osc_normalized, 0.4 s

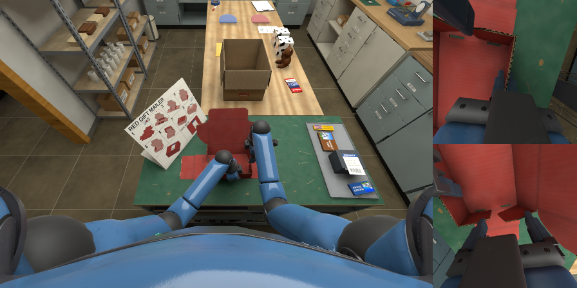R 518 -178 83, 4 0 -100, 100 4 4, 84. L 410 -108 27, 2 -35 -94, -100 -3 -1, 7. Base. Head 0 58. Camera 94 1 850, 53 0 -85, 0 -100 0

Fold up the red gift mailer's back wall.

[-0.025, -0.002, -0.001, 0.000, 0.000, 0.000, -0.76, 0.000, 0.000, 0.000, 0.000, 0.000, 0.000, 1.00, 0.000, 0.000, 0.000, 0.000, 0.000]
